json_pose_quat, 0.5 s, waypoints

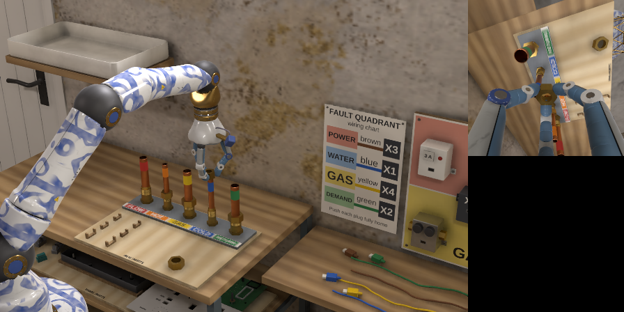R 613 -87 184, 0 0 -100, -70 72 0, 22, tips 0 -19 146, 17 10 146, -16 9 146. Base. Camera -629 -1033 994, 74 51 -44, 56 -83 -2
{"arm": {"position": [0.613, -0.087, 0.184], "rotation": [0.000, 0.375, -0.927, 0.002], "gripper": 0.022, "thumb": [0.000, -0.019, 0.146], "index": [0.017, 0.010, 0.146], "middle": [-0.016, 0.009, 0.146]}, "base": [0.000, 0.000, 0.000]}

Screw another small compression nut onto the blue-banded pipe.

{"arm": {"position": [0.633, -0.072, 0.188], "rotation": [-0.004, 0.515, -0.857, 0.003], "gripper": 0.007, "thumb": [0.000, -0.006, 0.140], "index": [0.002, 0.002, 0.138], "middle": [0.001, 0.000, 0.137]}}
